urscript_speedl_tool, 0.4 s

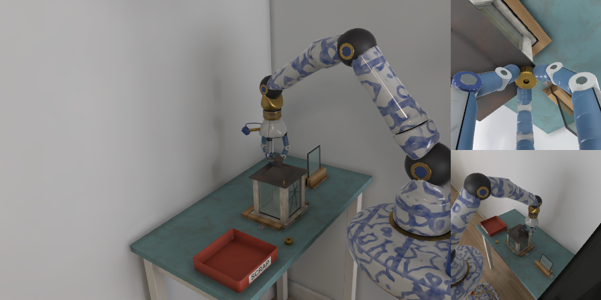R 119 608 1280, 0 100 -1, 39 1 92, 18, tips 0 -16 146, 15 9 146, -15 7 147. Base. Camera 773, -3 40 92, 100 7 0

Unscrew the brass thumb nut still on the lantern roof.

speedl(in_tool([-0.001, 0.001, -0.001, 0.00, -0.01, -2.18]), a=5)
rq_move(250)
set_thumb([0.000, 0.000, 0.000])
set_index([0.003, 0.002, 0.002])
set_middle([-0.001, 0.003, 0.001])
set_base([0.000, 0.000, 0.000])
